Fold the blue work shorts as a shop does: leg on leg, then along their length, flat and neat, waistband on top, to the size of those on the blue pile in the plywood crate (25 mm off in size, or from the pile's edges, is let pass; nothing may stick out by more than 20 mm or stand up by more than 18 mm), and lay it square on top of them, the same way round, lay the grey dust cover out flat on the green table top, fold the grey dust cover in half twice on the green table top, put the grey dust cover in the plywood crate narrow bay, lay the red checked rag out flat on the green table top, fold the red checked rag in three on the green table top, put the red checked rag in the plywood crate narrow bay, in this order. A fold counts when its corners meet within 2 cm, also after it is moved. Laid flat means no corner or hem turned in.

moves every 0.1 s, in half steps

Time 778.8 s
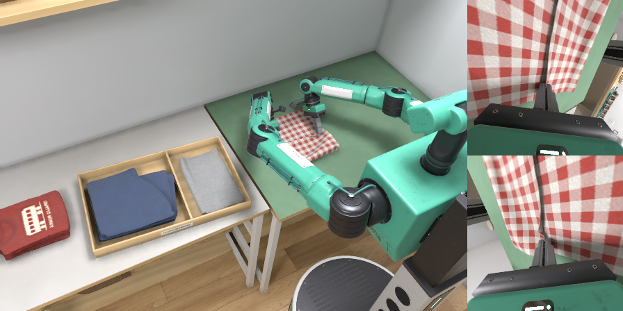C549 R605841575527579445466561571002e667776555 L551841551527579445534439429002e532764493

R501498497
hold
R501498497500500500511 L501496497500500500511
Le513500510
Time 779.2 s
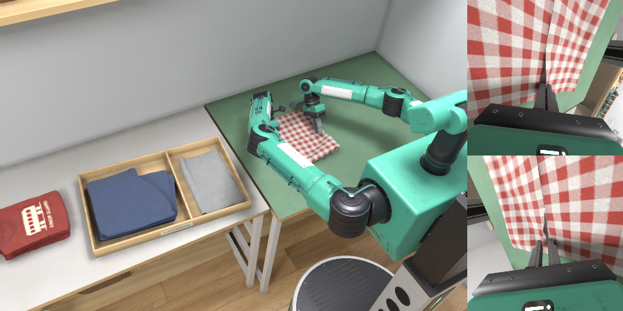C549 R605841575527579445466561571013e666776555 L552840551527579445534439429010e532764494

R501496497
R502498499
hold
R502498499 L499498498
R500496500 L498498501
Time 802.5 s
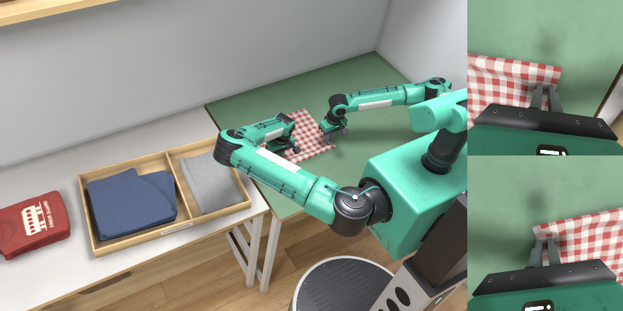C549 R613843564500600500410500457012e704768561 L554842537500600500410500457012e504747470

R506504489 L505504487
R507504486 L506504484
R508504484 L508502482
R508504482 L508502482
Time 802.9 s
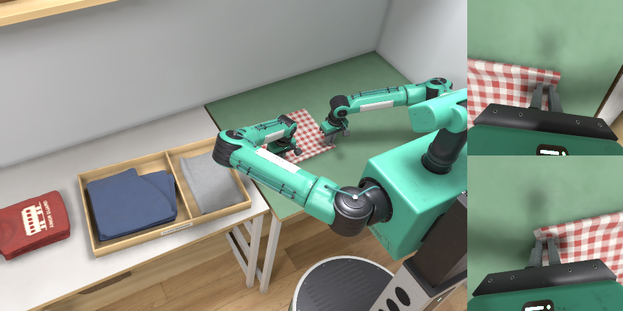C549 R614843563500600500410500457012e705768561 L555842535500600500410500457012e503747470

R508504482 L508504482
R508504484 L506504482
R510504483 L508502482
R510504483 L508502482
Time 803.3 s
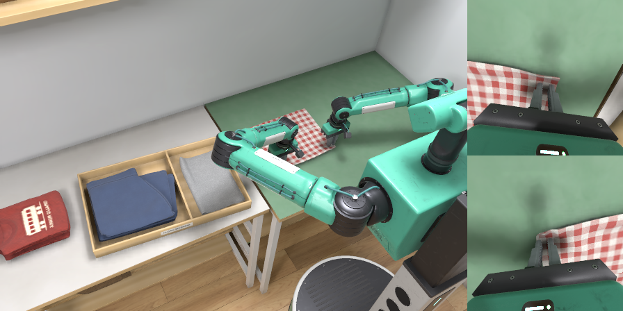C549 R616843559500600500410500457012e706769561 L557842532500600500410500457012e503747469

R508504484 L508504482
R508504484 L506504482e500500500
R508504484 L506502482e500498500
R508504484 L508502482
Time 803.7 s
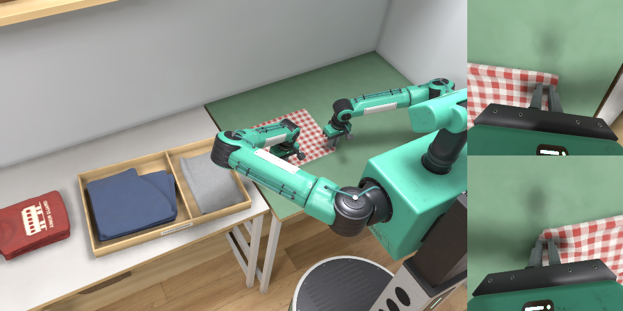C549 R617843557500600500410500457012e707769561 L558842529500600500410500457012e502746468

R508504482 L508504482
R509504481 L508504482
R509504481 L508502482
hold
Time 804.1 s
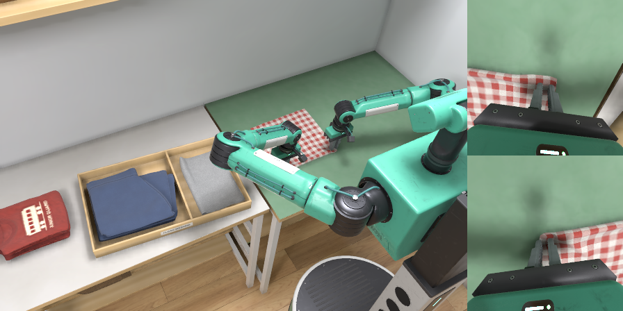C549 R618843555500600500410500457013e709769561 L559842527500600501410500457012e502746467

hold
L502504495
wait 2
R506504493 L503502492
R507504491 L504502490
R508504488 L505502487
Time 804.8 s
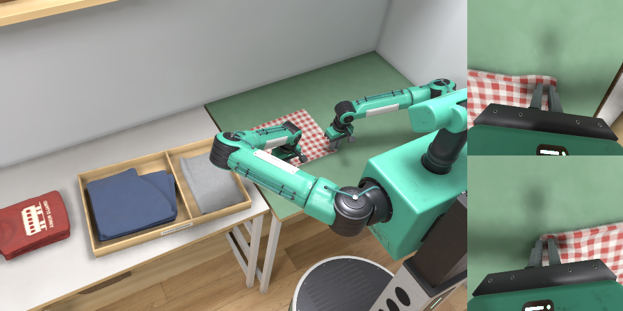C549 R618843554500600500410500457013e709769561 L559842526500600501410500457012e501746467

R508504488500500500497 L505502487
R508504488500500500494 L506502489
R507504491 L504502490
R506504493499500498509
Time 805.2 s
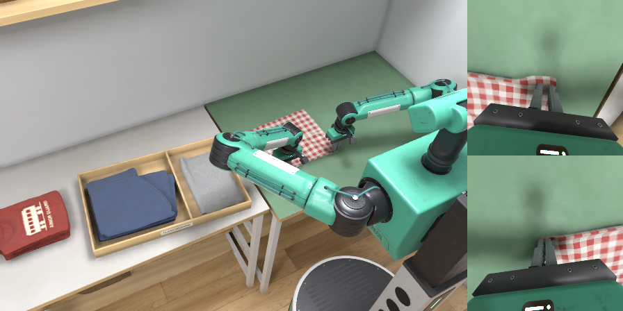C549 R619843552499600500410500457003e710769561 L560842525500600501410500457012e501746466

hold
hold
L502502495
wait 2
R501484497 L502484495
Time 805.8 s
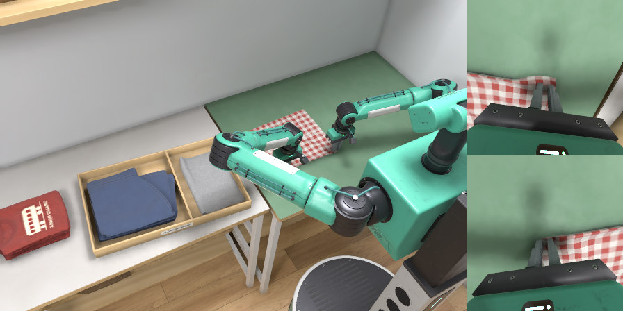C549 R619843552500600500410500457012e710769561 L560842524500600500410500457012e501746466

R501466497500502500503 L501468497500498500503
R499452503500512500500e500476506 L499456503500488500500
R496454506500524500500e496478506 L499456507500474500500e502476499
R493460509500534500500e493484505 L496460512500466500500
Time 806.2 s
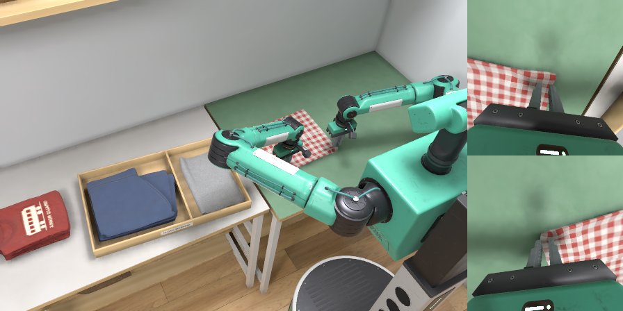C549 R619834553500600500405500468015e710765562 L560834525500600500416500446015e500742465

R491468510500538500504 L495468515500462500504
R490474513500540500500 L494474518500460500500
R489478515500540500500 L495478519500460500503
R488480518500540500500 L496480521500460500500
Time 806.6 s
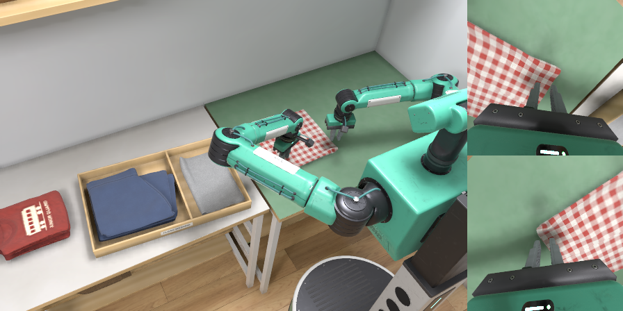C549 R616829556500600500400500496019e709764562 L558829529500600500435500424022e501739465

R488482518500540500505 L494482522500462500500
R488484518500540500500 L492484523500460500500e510494513
R488484518500538500500 L494486522500460500504e510492513
R488484518500538500500 L494486522500460500500
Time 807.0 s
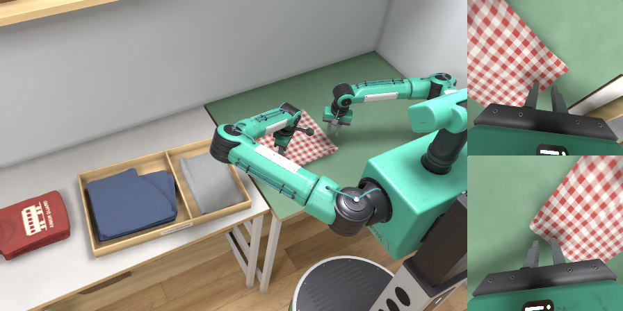C549 R614826561500600500403500524024e706764562 L557826535500600500459500409026e502738467

R490486517500538500504 L493486520500462500500
R489486520501540502500 L492484523500462500500
R489486520501540502500 L492484523500462500504
R489486520500540500500e484494502 L492486523500460500500
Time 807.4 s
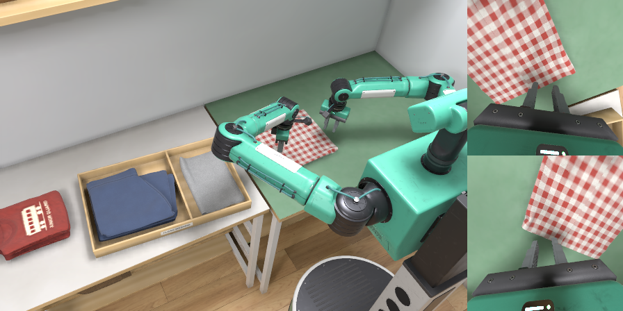C549 R611823565500600500414500551028e704764563 L555823540500600500486500401030e503737469

R487486521500540500504 L492488523500460500500
R487488521502538499500 L492488523500462500500e513492516
R488490522500538500500 L490490524500462500504e514496518
R488490524500540500500 L491490525500460500500
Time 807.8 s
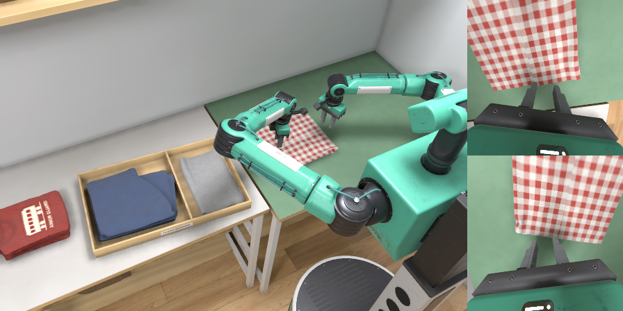C549 R609821569500600500429500571032e701763563 L553821544500600500511500401034e505736471

R486490523500538500503 L491490525501460502500
R487492521500534500500 L490492524501466502500
R491494519500530500500 L491494519500470500500
R493496514500524500500 L493496514500476500500
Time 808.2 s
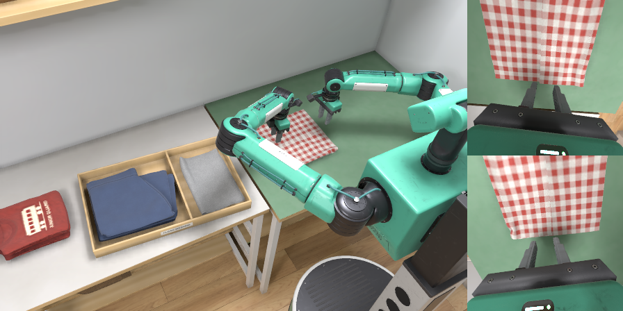C549 R606820575500600499452501588035e698763563 L551820550500600500538500408034e506736473

R495496509503516501500 L498496510500484500503
R497496503503508501500 L500496504500492500500
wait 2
R501498497500500500500
hold
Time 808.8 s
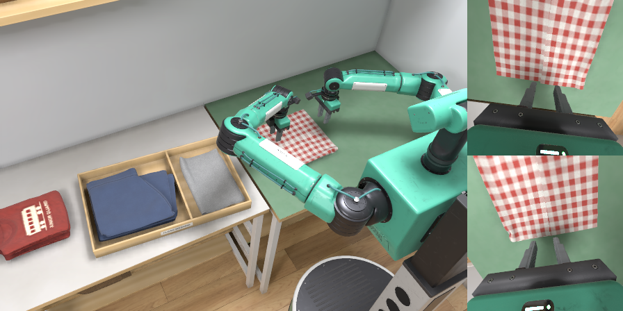C549 R605820576500600500457500590035e697763563 L550820551500600500543500410037e507737474

hold
R494500511 L496500510
R487500527 L488500522
R477502544 L479504539500498500500e521506524
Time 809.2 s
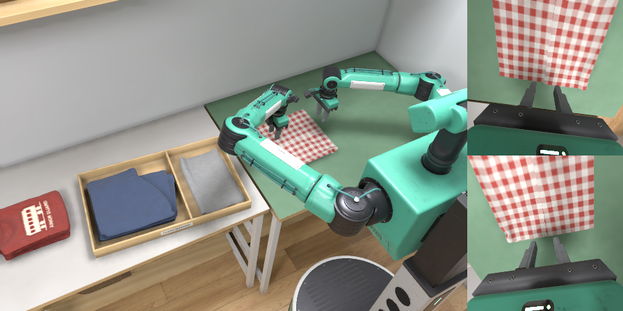C549 R603820580500600500457500590035e695763563 L549820554500600500543500410037e508737475

R473506555500498500500 L475506549
R469510556e449496497 L475510554
R471514555500498500500 L476514551502498499500
R472516553 L475516549
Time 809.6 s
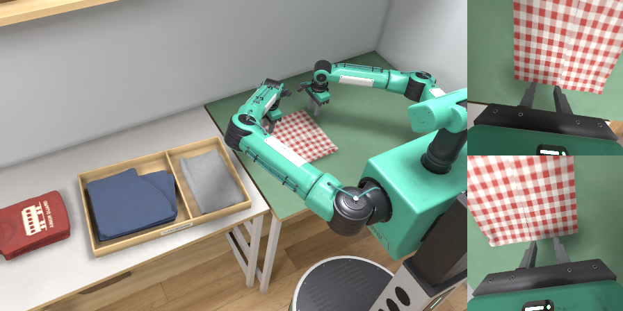C549 R597823592500600499455501589035e686762563 L543823566501600500545499411037e513740481

R475520549 L476520547501498502500
R476522547503498501500 L480522545501498502500
R477526544 L481526543
R478528541502498499500 L480528541
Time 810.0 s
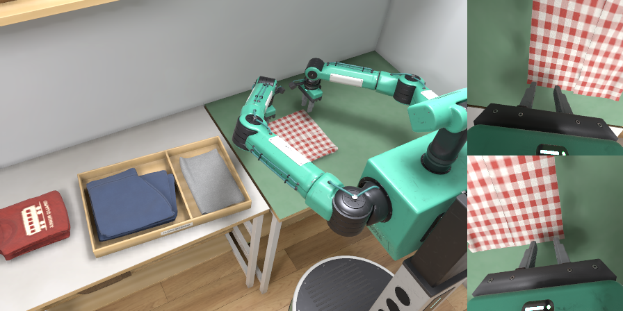C549 R591828602500600500454500589035e676764561 L538828575500600499546499411037e519746487

R479530539500498500500 L481530538502498499500
R480536536 L483538537
R481544534 L484544535
R489544522 L490544524501500502500e553536530
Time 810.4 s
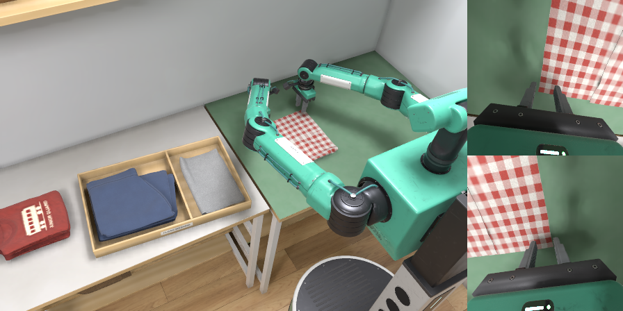C549 R587837610500600499454501589035e663767556 L534837583501600500546499411037e528754493

R496542510 L496540510e541528520
R503534501 L500530500e524528512
R502524495 L503520497e518524506
R501510497 L500510496
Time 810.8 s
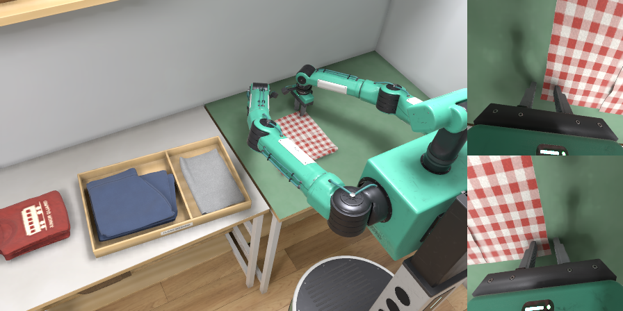C549 R587843611500600500454500589035e659770554 L534842584500600500546500411037e532759495

L501502497
hold
hold
R501504497 L501504497
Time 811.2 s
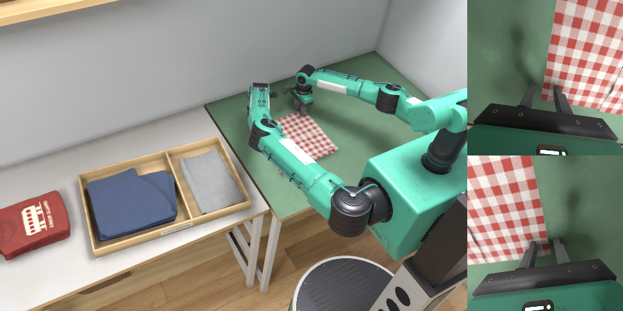C549 R587843611500600500454501589035e658770553 L534842584500600500546500411037e533759495

R501506497500500500496 L501506497500500500494
R500506496
R502506495503500501494 L500506496502500499494
L502506495
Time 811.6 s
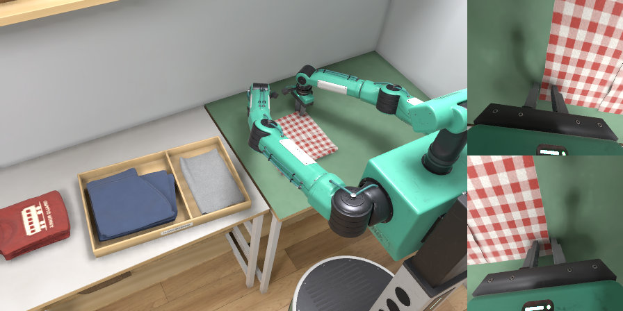C549 R587843610500600500454500589026e658770553 L534842583501600500546500411026e533759495

R502506495500500500495 L502506495501500502495
hold
R502506495500500500494 L500506496500500500494
L501506493
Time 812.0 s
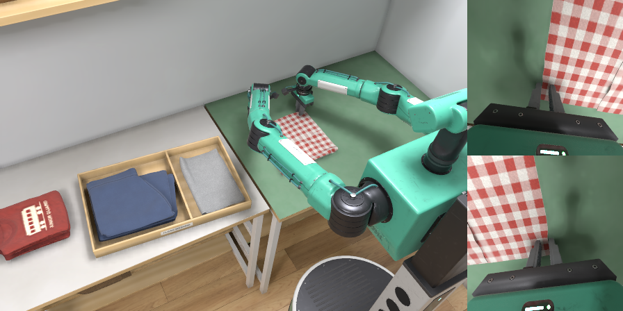C549 R587843610500600500453500588017e659770554 L535843583500600500546500411016e532759494

R503506492500500500494 L501506493500500500494
R505506491 L503506492
R506506489500500500495 L504506490500500500495
L504506488
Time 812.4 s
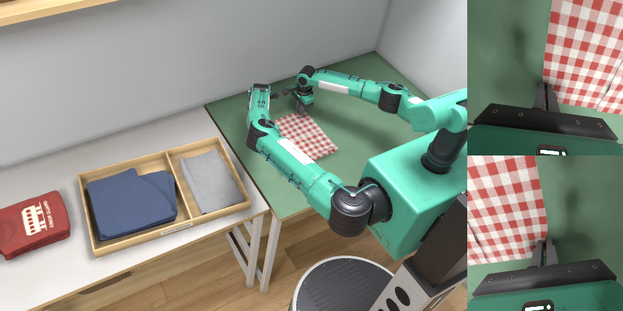C549 R587843609500600501453499589007e661770555 L535842582500600500546500411004e531758494

R507508491 L502506490500500500495
R506508489 L504506490
hold
hold
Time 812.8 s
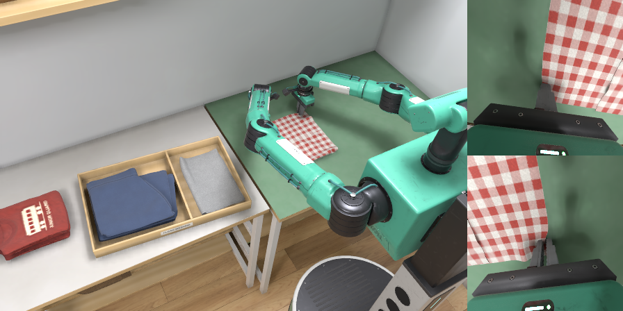C549 R587843609500600501454499589007e662770555 L535842582500600501546501411000e529758493

L503506492
hold
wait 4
R504500494497500499505 L501498493497500499510
R503492492497500499519 L502492495497500499522
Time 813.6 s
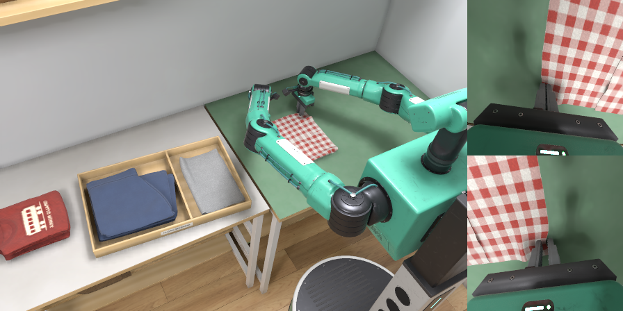C549 R587843609500600500454500589022e662770555 L535842582500600500546500411012e529758493

R502480490 L504482494
R502470488500500500509 L508474494500500500511
R501474487 L510476492
R499484487500500500509 L510486494500500500511
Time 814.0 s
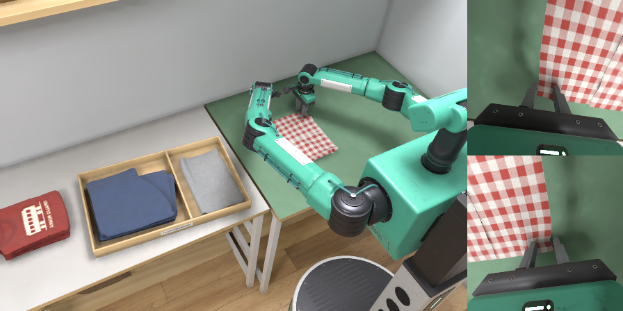C549 R587839607500600500454500589035e665769556 L536839581500600500546500411033e528755492

R500490489e496494500 L508492494
R502492490e496492502 L508494494
R502494490 L506494493
hold
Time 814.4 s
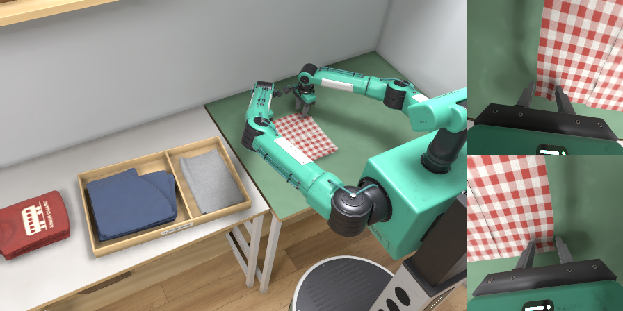C549 R587838605500600500454500589044e666767557 L538838580500600500546500411044e527754492

R501498497
hold
hold
R501502497 L501502497
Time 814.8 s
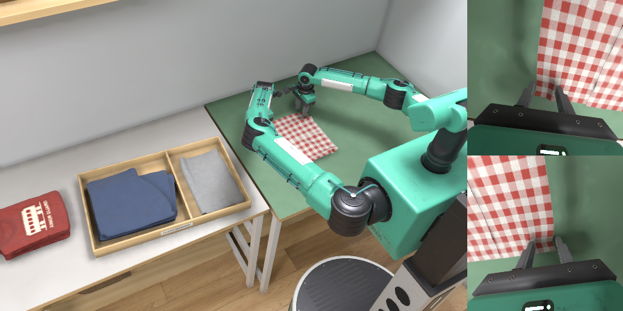C549 R587838605500600500454500589044e666768557 L538838580500600500546500411044e527754492

R502506495 L501506497
R502514495 L501512497
R502518495502500499503 L501514497500500500503
R502518495 L501516497
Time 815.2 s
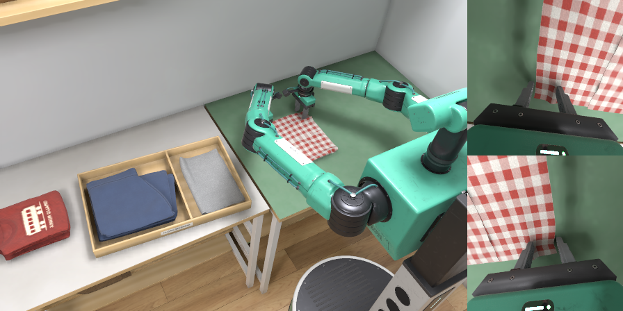C549 R587841604501600500454500589047e666769557 L538841580500600500546500411047e527756492

R502514495 L501512497
R502510495 L501510497
R502506495 L501506497
R503502497
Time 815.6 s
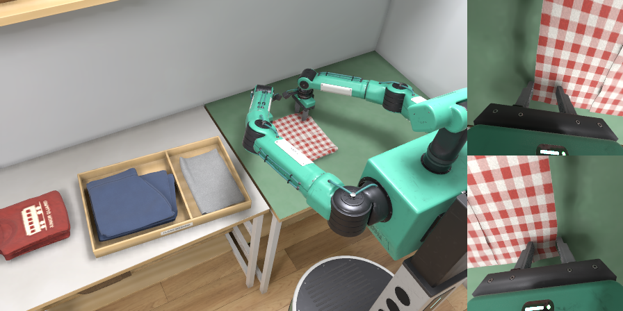C549 R587843604500600500454500589047e666770556 L538842580500600500546500411047e528757492

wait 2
R501502497 L501502497
R503504497500500500495 L501504497500500500495
L502504495
R504504494500500500494 L504504494500500500490
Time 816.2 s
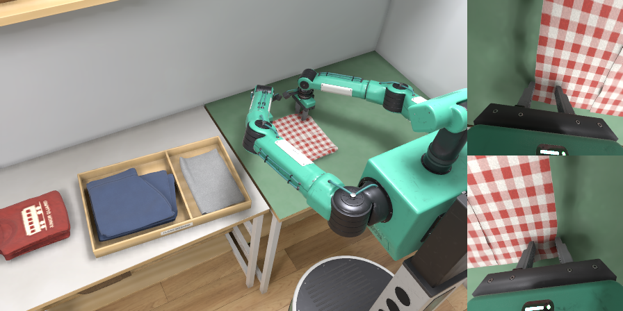C549 R587843604500600500454500589042e666771556 L538843580500600500546500411042e528757492

L503504492
R504504494500500500495 L505504491500500500495
R505504491 L504504490
R505504491500500500495 L505504491497500499495
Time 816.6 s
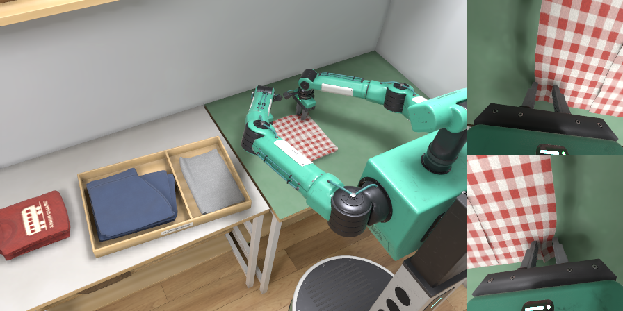C549 R588843603500600501454499589031e667771557 L538843579500600501546501411031e527757491

R505504491 L504504490e509500505
R503504492499500498495 L505504491499500498494e504502505
R505504491 L504504490500500500500
R503504492500500500494 L504504490498500501495
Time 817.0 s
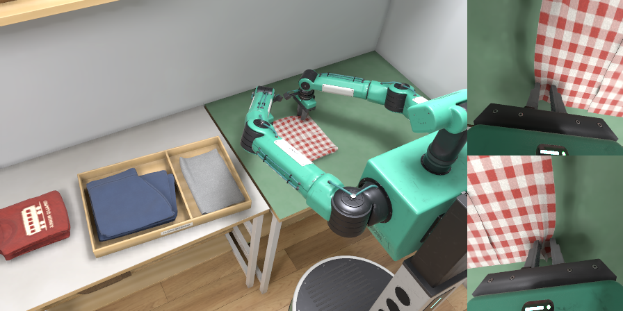C549 R588843603500600500454500589021e668771557 L538843579500600501546501411021e526756491

R504504490 L504504490497500499500
R505504491498500501495 L505504491497500499494
R505504491 L504504490
R505504491499500498497 L504504490500500500497
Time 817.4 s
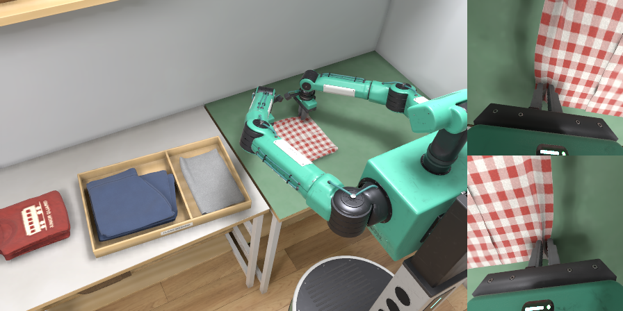C549 R589843602499600500454499589011e670772557 L539842578500600500546501411011e526756491

R504504490 L504504490
R505504491499498498495 L504504490497500499495
R505504491 L505504491497500499500
R503504492 L505504491
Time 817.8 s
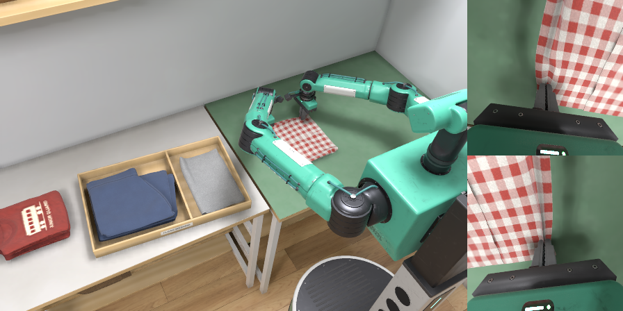C549 R589843601500600500453500589002e670772557 L539843577500600501547501411002e525755490

hold
hold
hold
R503498492 L503496492
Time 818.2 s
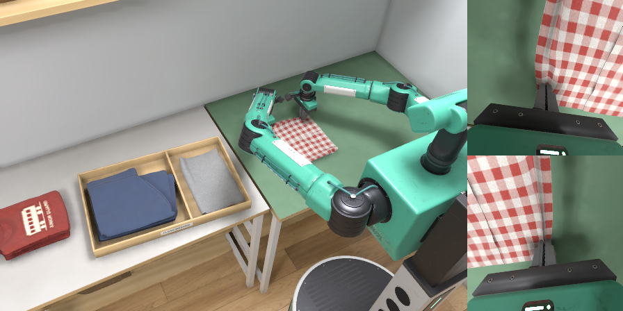C549 R589843601500600501453500589002e671772558 L539842577500600501547501412002e524755490

R505488491 L505488491
R505476487e505488502 L505474487
R508466484500502500500e509482507 L508466484
R512464476 L512462476500502500500
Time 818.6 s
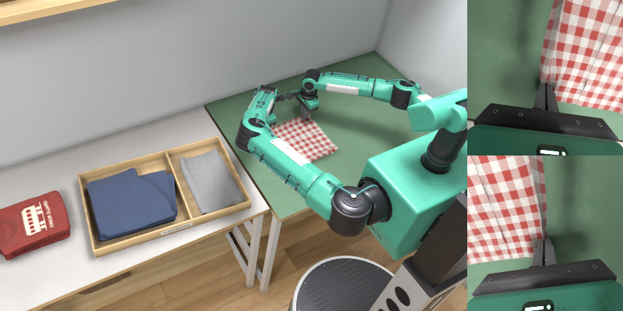C549 R591839598500600500454500589002e673769559 L541838574500600500546500411002e522752488

R513466473 L515468472
R515466472501500502500 L512468471503500501500
R514468470503500503500 L514470470
R514472470 L514470470504500500500
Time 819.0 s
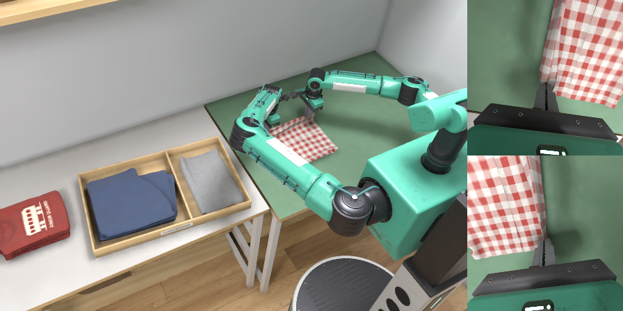C549 R593833593499600502454498589002e681767561 L543832569499600501546501411002e517747484

R514472470505500502500 L514472470505502502500
R514474470505502502500e515498505 L513474469506502504500e483474485
R516478470506502504500e528490506 L515478468506500504500e485474485
R517480467508500503500 L517476469508500503500
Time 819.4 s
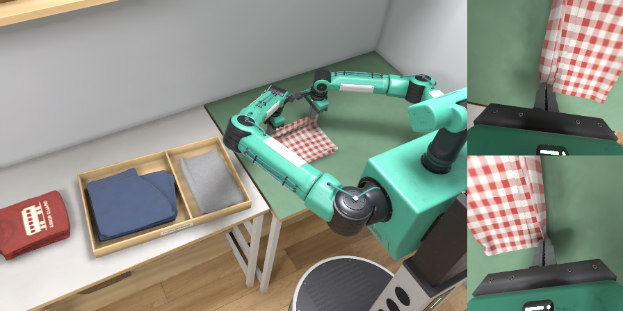C549 R596828586497600506455493589002e687765562 L547827562497600506545507411002e512741480

R519480466510500504500 L516482465508500503500
R516482465510500504500 L516482465510502504500
R516486465509500505500 L516486465511502506500
R516492465511500506500 L516490465511500506500
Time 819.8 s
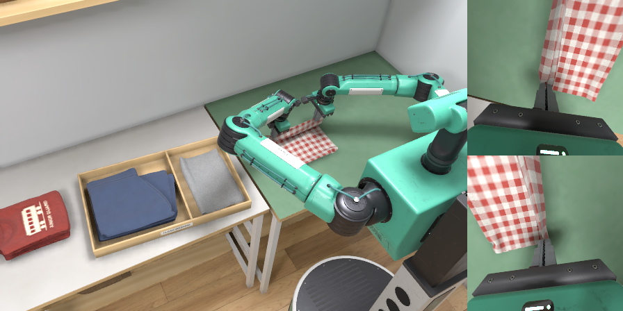C549 R599824579494599514455485588002e694764563 L550823556493599514544516412002e508737475

R517496467511502506500 L516496465511500506500
R517504467511502506500 L517504467511502506500e490492487
R514510466513500505500 L517510467513502505500e490492487
R517516467513500505500 L515514468513500505500
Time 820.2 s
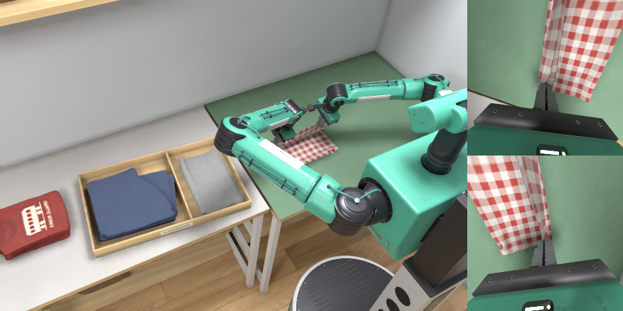C549 R603826573489597523457475587002e700765563 L553825549489597523543525413002e505734471

R515516468514500507500 L514516466513500505500
R516520470511500506500 L515520468511500506500
R514522470510500504500 L516522470511500506500
R513522473509502505500 L515524472509502505500
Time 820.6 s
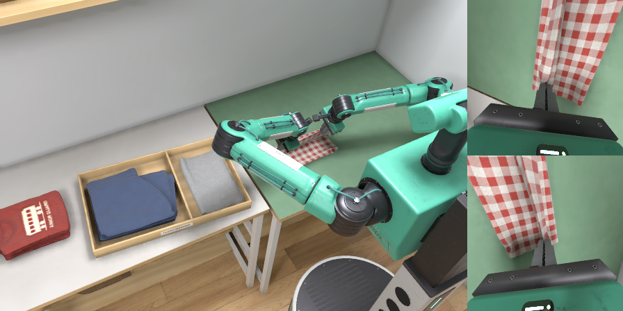C549 R606830567486594530458466584002e705768562 L556829543485594531542534416002e504736469

R513526473509502505500 L513524473509502505500
R515528472509500505500 L513526473509500505500
R513526473508500503500 L513526473508500503500
R512524478508500503500 L510524476508500503500
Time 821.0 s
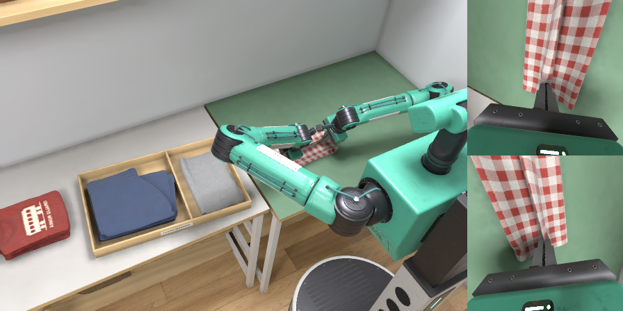C549 R608836561483592536460460583002e707772560 L559835538483592536540540417002e503740469

R509522481 L509522479
R506518484503500501500 L506518484503500501500
R504510490503502501500e497502499 L506512489503502501500
R502504495
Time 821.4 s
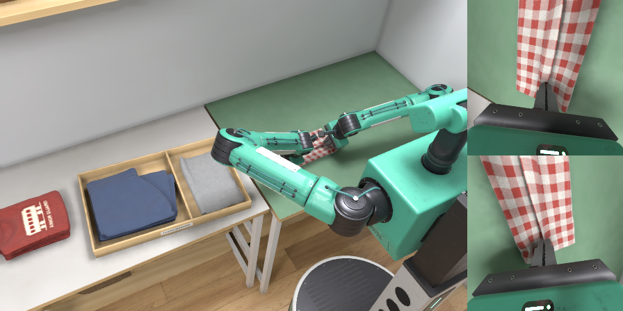C549 R610839559482591538461458582002e708775559 L560839535482591538539542418002e503744469

R501500497
hold
hold
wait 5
R502502499492500497500 L501504497490500498500
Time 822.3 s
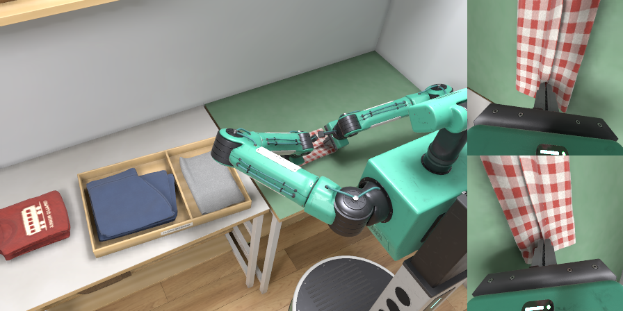C549 R609840559482591538461458582002e708774559 L560839535482591538539542418002e503744469

R502506499482500492500 L501508497482500492500
R501508497476500488500 L502510499476500488500
R501508497476500488510e488498503 L501508497476500488510e509492511
R501504497479500491507e486496504 L499504498479500491507e507492512
